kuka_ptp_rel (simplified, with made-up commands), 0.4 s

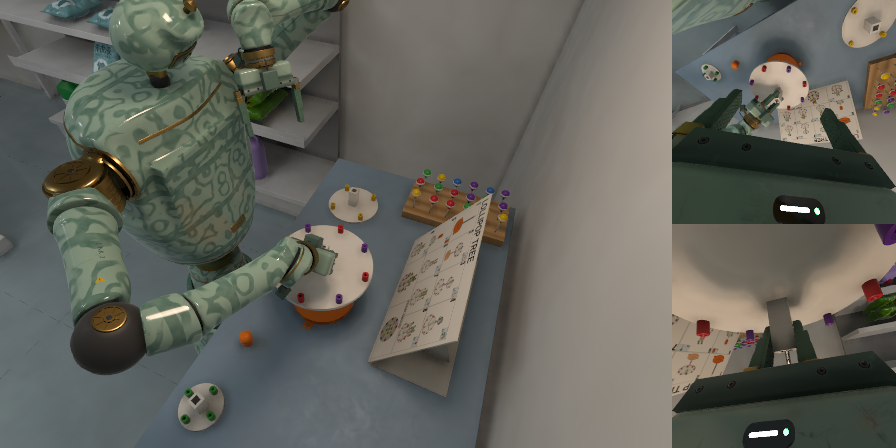R joints 96 41 -108 112 119 -38 -24, 413 -23 196, -1 71 -70, -100 -1 1, 26. L joints 137 41 -78 140 153 -97 97, 242 98 430, 27 -21 -94, 59 81 -1, 110. Torso joints 398. Base. Camera 658 -499 892, -27 61 -74, 91 41 1

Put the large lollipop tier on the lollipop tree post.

R: PTP_REL {A1 -11.63, A2 -2.77, A3 -0.96, A4 -7.21, A5 -5.83, A6 5.56, A7 -7.92}
R: GRIP(0.2)
L: PTP_REL {A1 -0.03, A2 0.06, A3 0.00, A4 0.06, A5 -0.03, A6 0.02, A7 -0.01}
